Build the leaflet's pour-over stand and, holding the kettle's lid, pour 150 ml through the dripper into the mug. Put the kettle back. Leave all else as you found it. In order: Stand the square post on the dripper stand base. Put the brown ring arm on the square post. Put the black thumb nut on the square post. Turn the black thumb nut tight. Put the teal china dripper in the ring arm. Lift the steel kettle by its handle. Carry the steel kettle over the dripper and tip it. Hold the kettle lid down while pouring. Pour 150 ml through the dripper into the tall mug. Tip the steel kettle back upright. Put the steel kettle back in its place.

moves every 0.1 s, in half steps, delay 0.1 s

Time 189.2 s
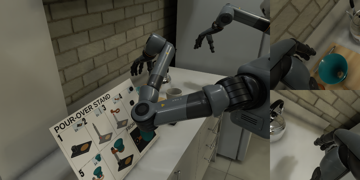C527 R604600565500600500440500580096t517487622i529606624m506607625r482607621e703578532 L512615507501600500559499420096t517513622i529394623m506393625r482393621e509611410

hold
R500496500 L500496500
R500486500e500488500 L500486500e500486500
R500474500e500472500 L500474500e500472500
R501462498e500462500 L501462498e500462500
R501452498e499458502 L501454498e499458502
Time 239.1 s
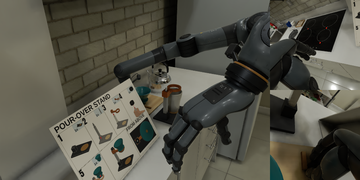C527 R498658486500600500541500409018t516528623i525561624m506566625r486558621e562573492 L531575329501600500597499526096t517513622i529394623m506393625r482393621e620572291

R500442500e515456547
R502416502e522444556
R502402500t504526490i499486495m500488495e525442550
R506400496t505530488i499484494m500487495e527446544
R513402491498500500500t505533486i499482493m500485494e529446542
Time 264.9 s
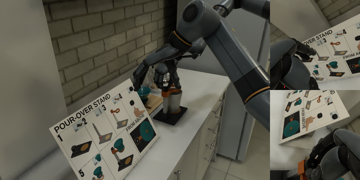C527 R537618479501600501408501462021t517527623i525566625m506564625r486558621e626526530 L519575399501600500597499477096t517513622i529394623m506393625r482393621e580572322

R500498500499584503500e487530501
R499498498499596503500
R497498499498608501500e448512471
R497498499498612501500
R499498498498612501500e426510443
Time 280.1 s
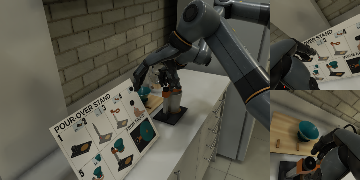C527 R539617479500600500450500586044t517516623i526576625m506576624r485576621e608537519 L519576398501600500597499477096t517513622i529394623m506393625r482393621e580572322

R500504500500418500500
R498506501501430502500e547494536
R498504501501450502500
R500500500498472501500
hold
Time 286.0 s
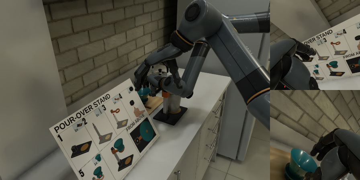C527 R517631500476583551462444574036t517521623i526573625m506573625r485573621e596554503 L520575398500600500597500477096t517513622i529394623m506393625r482393621e579572322

R503440503505498506500
R510462513494488501500
R512494523482478493500
R512510532472470491500 L501500502
R510510533467464491500
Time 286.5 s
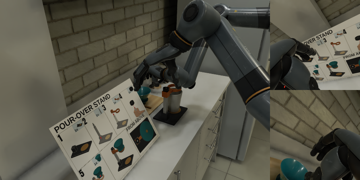C527 R518622504471584546457446572036t517521623i526573625m506573625r485573621e601545511 L519575398501600500597499477096t517513622i529394623m506393625r482393621e580572322

R511508530466462493500
R511506526468460497500e575478565
R513508525470458500500e573484555
R513510525472456506500
R512512527477454508500
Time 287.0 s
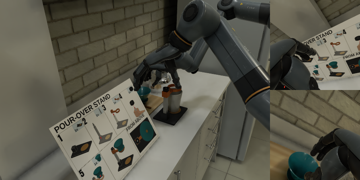C527 R520625510466594508430469565036t517521623i526573625m506573625r485573621e619538529 L519575398501600500597499477096t517513622i529394623m506393625r482393621e580572322

R513512529482454513500
R513512525489460514500
R513514520495466513500
R511510515498470514500
R508510514499478512500
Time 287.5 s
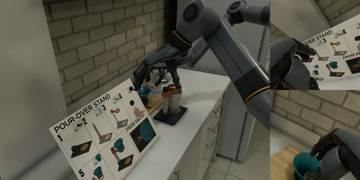C527 R523627515458589481414467538036t517521623i526573625m506573625r485573621e636547538 L519575399501600500597499477096t517513622i529394623m506393625r482393621e580572322

R506506513500486509500
R505506506501488508500
R500504491501486508500
R500504496502488505500
R507506516504494505500
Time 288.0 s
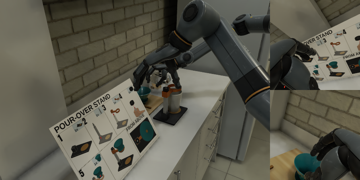C527 R524629515454585474412459523036t517521623i526573625m506573625r485573621e646565540 L519575399501600500597499477096t517513622i529394623m506393625r482393621e580572322

R505502517503494507500
R507502515501492508500e537602460
R509506520508484512500e532614440
R513510525514474518500e520616423
R516514526519468522500
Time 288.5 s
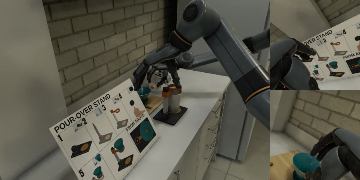C527 R525630519451583474413452512036t517521623i526573625m506573625r485573621e656592531 L519575399501600500597499477096t517513622i529394623m506393625r482393621e580572322

R516512526525466522500
R511514524528468518500
R503520516524472515500
R497520508518480512500
hold
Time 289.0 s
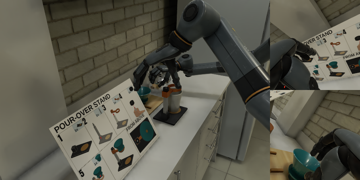C527 R529634526444579476425439476036t517521623i526573625m506573625r485573621e654606518 L519575399501600500597499477096t517513622i529394623m506393625r482393621e580572322

R498502501
R500500500502500499500
hold
R493506499t500505501i499494500m500494500r500495500
R478522495
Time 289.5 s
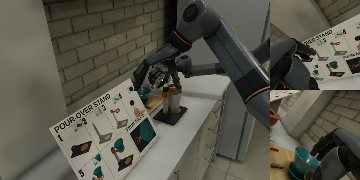C527 R528636527443579477427438470036t517521623i526573625m506573625r485573621e652606518 L519575398501600500597499477096t517513622i529394623m506393625r482393621e580572322

R469534490t500505500i499494500m500494500r500495500
R466536489t500506500i499493500m500494500r500495500
R472530491t500506500i499494500m500494500r500495500
R482520493t500505500i500498500m500494500r500495500
R489512496t500506499m500494499r500501500
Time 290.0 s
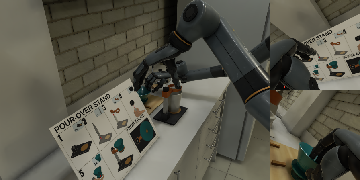C527 R521643525443579477427438470018t517529624i525563625m506563625r486565621e643607513 L519575398501600500597499477096t517513622i529394623m506393625r482393621e580572322

Rt500506499m500494499
R500502500t500505500m500494500
Rt500504500m500500501
Rt500504500m500501500
Rt500504500
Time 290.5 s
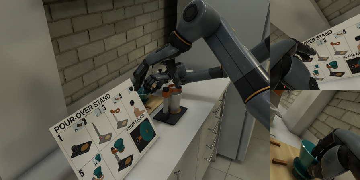C527 R519645524443579477427439470007t517536624i525563625m506556625r486566621e641607512 L519575398501600500597499477096t517513622i529394623m506393625r482393621e580572322

Rt500504500
Rt500504500
Rt501507497i499493498m500496498r500499500
Rt502518492i499486496m500492497r500497499
Rt502517492i499487496
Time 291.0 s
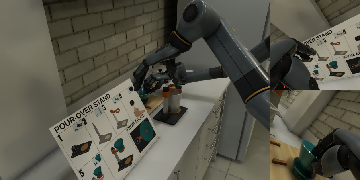C527 R520645524443579477427439470002t517542623i525562625m506558625r486566621e641607512 L519575398501600500597499477096t517513622i529394623m506393625r482393621e580572322

R505486498t503522489i499488495m500491496r500497499
R518458492499500503500
R536436486497500508500t503522489i499487495m500491496
R550426480496500511500t503523489i499485494m500490495
R557424477497498512500e575510506
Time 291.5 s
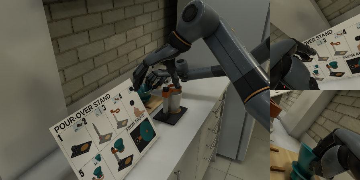C527 R523637522441577477428437471000t517544622i525560624m506557625r486564620e649607515 L519576399501600500597499477096t517513622i529394623m506393625r482393621e580572322

R559424476495498513500t504526487i499483493m500489495r500497499
R558426474494498511500t504529484i498481492m500488494
R558426474496496511500t504530483i498480491m500487494r500496499
R562428472
R565434469498496505500
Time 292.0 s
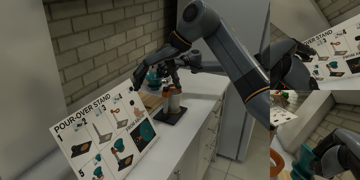C527 R539617515434570473435429472000t517544622i525559624m506557625r486564620e669608517 L519575399501600500597499477096t517513622i529394623m506393625r482393621e580572322

R568440465499494503500
R570450460
R567464459499496498500e564482496
R559484465499494498500e553492485
R540500476e536496486
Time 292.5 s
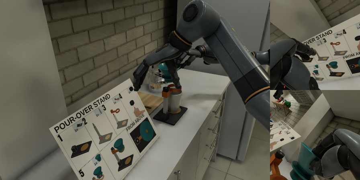C527 R558602505434570471437428470000t517544622i525559624m506556625r486564620e688601519 L519575399501600500597499477096t517513622i529394623m506393625r482393621e580572322

R517504490497498499500e516500491
R504502498e503502497
hold
hold
R499510498502500504500
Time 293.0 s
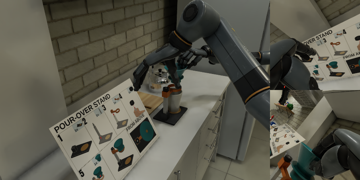C527 R563603502436570469437429470000t517544622i525559624m506556625r486564620e693601518 L519575399501600500597499477096t517513622i529394623m506393625r482393621e580572322

R498522496502500505500
R498528496505500506500
R497526497505500506500
R497520497
R499514498
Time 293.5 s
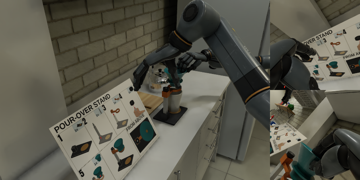C527 R562608501433568471440427468000t517544622i525559624m506556625r486564620e692605513 L519575398501600500597499477096t517513622i529394623m506393625r482393621e580572322

R502512499
R502514499
R500516500
R500516500t504529484m500487493r500496499
R502514499
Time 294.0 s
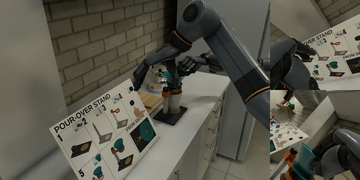C527 R562612501432568471440427468000t517544622i525559624m506556625r486564620e692607511 L519575399501600500597499477096t517513622i529394623m506393625r482393621e580572322

R502512499
R500510500
R500506500
hold
hold
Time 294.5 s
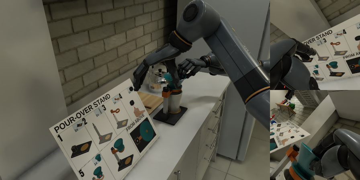C527 R562615501432568471440427468000t517544622i525559624m506556625r486563620e692608509 L519575399501600500597499477096t517513622i529394623m506393625r482393621e580572322

hold
R500500500t502515493i499490496m500493496r500498499
R500502500t499500500i500499500m500499500r500499500
Rt500499500i500501500m500501500r500501500
Rt500499500i500502500m500502500r500502500
Rt500499500i500502500m500502500r500503500
Rt500498500i500502500m500503500r500504500
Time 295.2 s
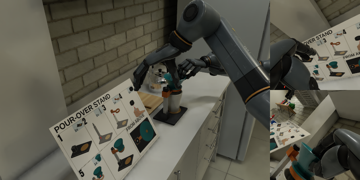C527 R562616501432568471440427468003t517541622i525562625m506558625r486565620e692608509 L519575399501600500597499477096t517513622i529394623m506393625r482393621e580572322

Rt500488500i501509500m500508500r499509500 L500500500
Rt500479500i501513500m500513499r499512500
Rt500483501i501510500m500511500
Rt500491501i500503500m500506500r500503500
Ri500498500r500499500
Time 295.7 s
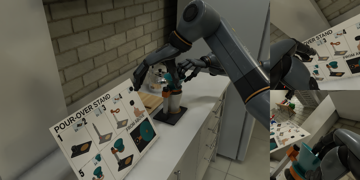C527 R562616501432568471440427468034t517522623i526574625m506571625r485578621e692608509 L519575399501600500597499477096t517513622i529394623m506393625r482393621e580572322

Ri500498500r500497500
Rr500496500
Rr500496500
hold
hold
R511486504t500495500i501505500m500506500r500505500 L514500522495514509500
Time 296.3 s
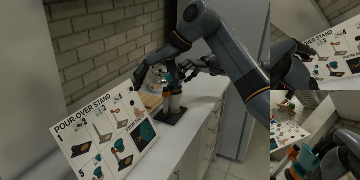C527 R562616501432568471440427468034t517521624i526572625m506572625r485572621e692608509 L519575399501600500597499477096t517513622i529394623m506393625r482393621e580572322

R519470509t500489500i501511500m500511500r499511500 L527500545491528519500
R518458516497504497500t500484500i501516500m500516500r499515501 L538500562488534527500
R511452524490512491500t500482500i502517500m500517500r498517500 L544500568487536530500
R502440534478524486500t500482500i501515500m500517500r499515500 L545502572487538530500
R495432544469536483500t500482498i502516499m500517499r499514500 L544504574487538530500
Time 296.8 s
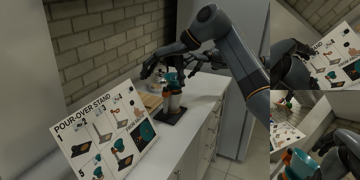C527 R565608504433569472437427473066t517506624i527588625m506588625r484588621e696603513 L526575410482598494588513455096t517513622i529394623m506393625r482393621e579572324

R491440543465540485500t500487498i501512499m500513500r499513500 L545504576485538531500
R489456540463540486500i501507499m500508500r499509500 L547502575484540529500
R487464539462542488500 L547502575485540526500
R484466538464544492500r500502500 L547504575485540526500
R482472539465546496500e481382541 L544504574486540528500
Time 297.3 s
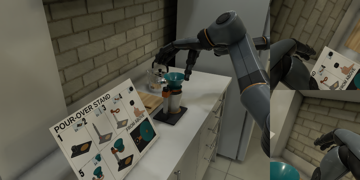C527 R563594516434570472425437521096t517487622i529606624m506607625r482606621e700577530 L537576431453588493559526424096t517513622i529394623m506393625r482393621e574573331

R481480541467548499500e476414526 L543504573489538529500
R483488545469550499500e467444519 L544506568490538531500
R482490548473552499500e463460516 L543506566490536531500
R482498548477554497500e455482516 L537506558490532526500
R480502548479556498500e446494517 L527504545492526521500e493500514
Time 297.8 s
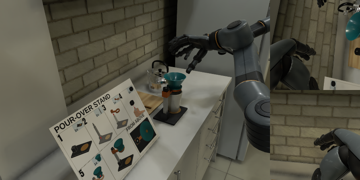C527 R558588527425564483444453568096t517487622i529606624m506607625r482607621e692554538 L549576451429571505521527406096t517513622i529394623m506393625r482393621e570572341

R481504550481558497500e441522515 L515502524494516511500e494492507
R482506548484558494500e436546513
R482514543485556491500e427566508
R481518541488556488500e413574502
R480524539489556485500e405574494
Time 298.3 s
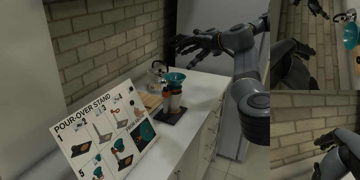C527 R553590542427567512487469594096t517487622i529606624m506607625r482607621e676562541 L553576457423563511506524403096t517513622i529394623m506393625r482393621e569571344

R478524538488554483500e399566486
R477526537486554482500e395558477
R479528536485554481500e395544470
R481534535486552478500e398530467 L500500500
R478540538484552479500e398520462
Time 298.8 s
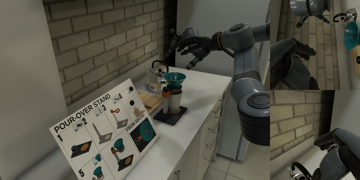C527 R549597554451579536533478592096t517487622i529606624m506607625r482607621e650578537 L552576457424564511506524403096t517513622i529394623m506393625r482393621e569571344

R475552546483550477500
R474562551484548479500
R478568545486536484500
R483564531491520491500
R492538517497508497500
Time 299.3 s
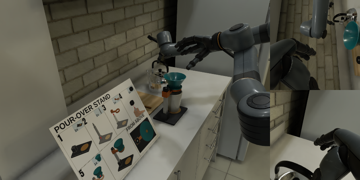C527 R544612567485591538566480573096t517487622i529606624m506607625r482607621e624581525 L552576457424564511506524403096t517513622i529394623m506393625r482393621e569571344

hold
hold
hold
hold
hold
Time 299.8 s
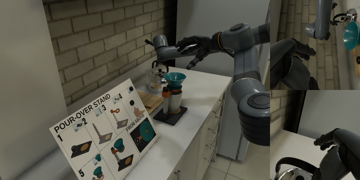C527 R543617569487592537568481570096t517487622i529606624m506607625r482607621e621581522 L553576457424564511506524403096t517513622i529394623m506393625r482393621e569571344

R498502501
R498502501 L499500498
hold
hold
hold
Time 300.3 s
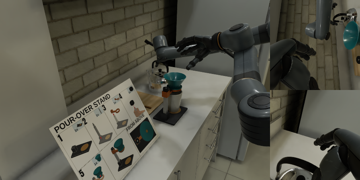C527 R543617569487592537568481571096t517487622i529606624m506607625r482607621e621581522 L552576457424564511506524403096t517513622i529394623m506393625r482393621e569571344

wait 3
Rt505503501i500503499
Rt531521503i501512494m500508498r500503499
Rt556551491i502522488m500518495r499512495
Rt554578471i504531477m500532487r497526486
Rt519588455m500532484r497529482
Rt489567461m500523485r498522483
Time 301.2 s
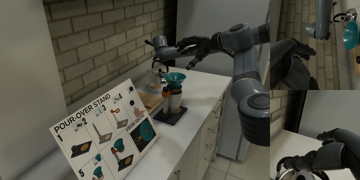C527 R543617569487592537568481571077t574533614i531627612m506627620r481621616e621581522 L552576457424564511506524403096t517513622i529394623m506393625r482393621e569571344

Rm500511490r499511489
Rt489511494i500502497m500504496
Rt496502500i498486507m500492506r500498501
Rt500498502i496463510m500468515r502480513
Rt502497503i495452503m500448510r504457514
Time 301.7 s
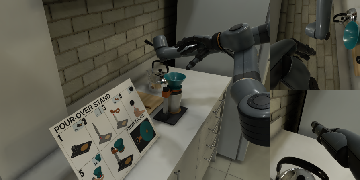C527 R543617569487592537568481571026t565599576i532634606m506648606r478642599e621581522 L552576457424564511506524403096t517513622i529394623m506393625r482393621e569571344

Rt503497503i497464494m500450499r505449505
Rm500470494r504460494
Ri499493496r502479493
Ri500496498m500495497
Rt501499500m500497498
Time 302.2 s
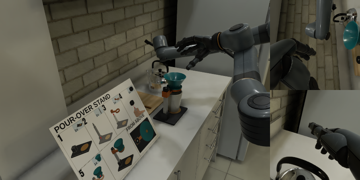C527 R543617569487592537568481571000t567595579i527583606m506588613r484582606e621581522 L552576457424564511506524403096t517513622i529394623m506393625r482393621e569571344

Ri500499499 Lt505497501i500498499m500499500
Rt500499500 Lt534477502i501491496m500492499r500497499
Rt499500500 Lt557447490i503475486m500481496r499488495
Lt553421469i504466476m500466486r498476488
Lt516412454i503473478m500469484r497473484
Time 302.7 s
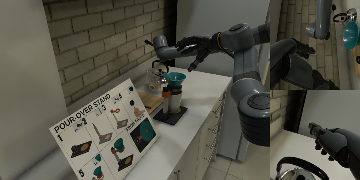C527 R543617569487592537568481571000t567595579i527581605m506585611r484579606e621581522 L552576457424564511506524403091t552491623i530384619m506384624r482389620e569571344

Lt486434462i502486486m500480486r498477482
Lt478465480i501494493m500490491r499487488
Lt490491496i500499499m500496496
Lt494503506i499505505m500518512r501507507
Lt491511514i498514514m500574517r505553523
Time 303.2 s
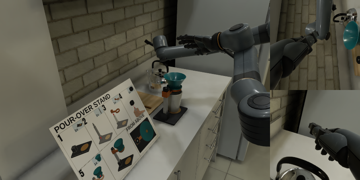C527 R543617569487592537568481571000t567595579i527581605m506585611r484579606e621581522 L552576457424564511506524403030t564400575i533357597m506350605r478357598e569571344

Lt482516516i497525519m500604481r509596499
Lt476517512m500581446r507590457
Li499512507m500535449r503550443
Lt490506501i499510505
Lt497503502i499507503m500500493r500501488
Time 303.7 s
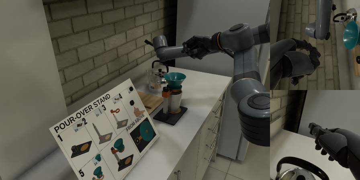C527 R543617569487592537568481571000t567595579i527581605m506585611r484579606e621581522 L552576457424564511506524403000t539420594i530383617m506460574r487463575e569571344

Lt499501500m500499494r500500494
R493504499 Lt499501501r500499495
R478512495499502498500 Lt499501499m500500498r500499497
R472524497499504498500
R477536503
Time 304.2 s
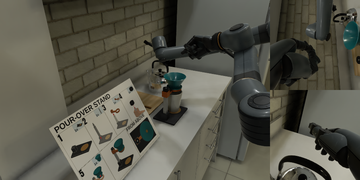C527 R541618569488592537569481570000t567595579i527581605m506585611r484579606e618581520 L552576457424564511506524403000t535423595i530390620m506459564r487463559e569571344

R486542508
R491540510
R495530509
R496522506
R496512502
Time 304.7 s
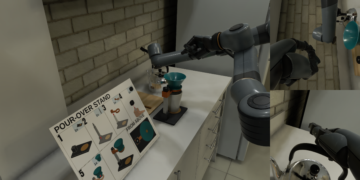C527 R537628571489592537569481569000t567595579i527581605m506585611r484579606e612581513 L552576457424564511506524403000t535423594i530390620m506460565r487463559e569571344

R498504501
hold
hold
hold
hold
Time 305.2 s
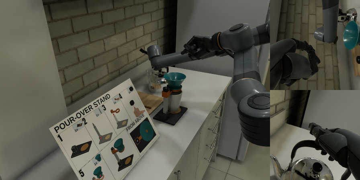C527 R536630571489592537569481569000t567595579i527581605m506585611r484579606e611581512 L552576457424564511506524403000t535423594i530390620m506460565r487463559e569571344

hold
R502500499
hold
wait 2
Ri499487493m500486493r501486492
hold
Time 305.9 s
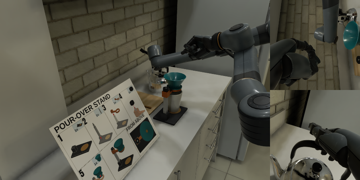C527 R537630571489592537569481569000t567595579i527580604m506584611r484579606e611582512 L552576457424564511506524403000t535423594i530390620m506460565r487463559e569571344

Ri499488493m500487492r501487492
Ri499490491m500489490r501489491
Ri499491491m500490490r501491490
Ri500492490m500491489r500492490
Ri500494490m500493489r500494489
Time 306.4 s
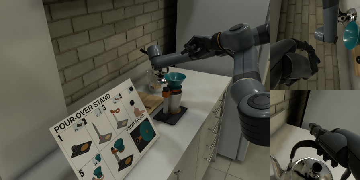C527 R537630571489592537569481569000t567595579i526560590m506562595r486557589e611582512 L552576457424564511506524403000t535423594i530390620m506460565r487463559e569571344

Ri500494490m500493489r500494489
Ri500499500m500493488r500494489
Ri500501503m500493488r500494488
R501494497i500501501m500495490r500495491
Rm500501500r500501500
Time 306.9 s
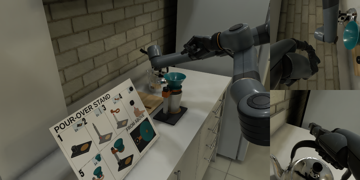C527 R536630571489592537569481569000t567595579i525556585m506551576r486548572e611582512 L552577457424564511506524403000t535423594i530390620m506460565r487463559e569571344

Rt497501500m500500499r500500499
Rt496502499i500499498
Rt495503499m500500499r500500499
Rt495502499i500499498m500500499r500500499
Rt495502499i500499497m500500498
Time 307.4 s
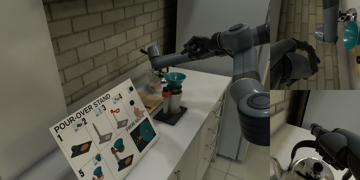C527 R536630572489592537569481569000t562597579i525555582m506551575r486547572e611582512 L552577457424564511506524403000t535423594i530390620m506460565r487463559e569571344

hold
Rt497501499i500499497m500500497r500500498
hold
Rm500500497r500500498
R501490497i500499497
R501486497r500500498
